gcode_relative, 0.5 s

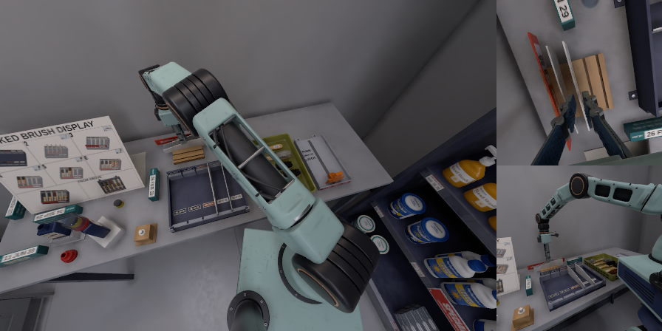R 480 491 83, -1 -1 -100, -93 -37 1, 16. Base. Camera -11 143 695, 53 6 -85, 11 -99 0

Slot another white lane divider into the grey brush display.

G91 G1 X1.0 Y0.1 Z-16.1
